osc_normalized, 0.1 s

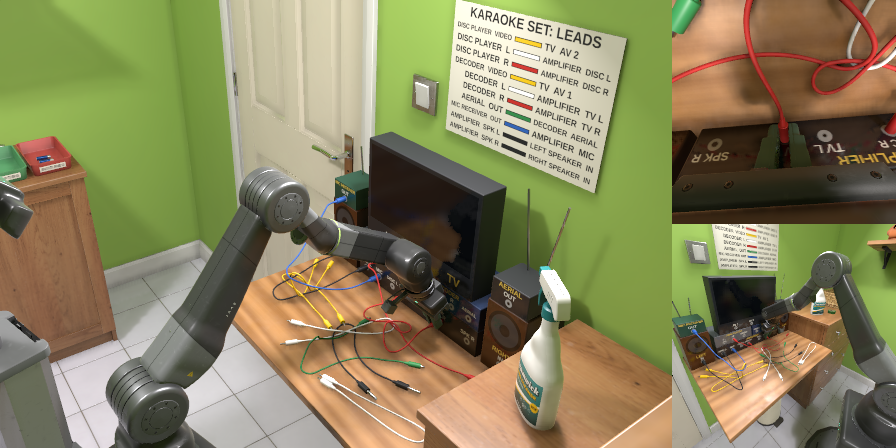R 711 -207 839, 40 -10 -91, 25 97 0, 11. Base. Camera -393 -850 1822, 66 57 -49, 65 -76 -1

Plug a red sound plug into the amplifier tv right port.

[0.000, 0.000, 0.000, 0.000, 0.000, 0.000, 0.61, 0.000, 0.000, 0.000]
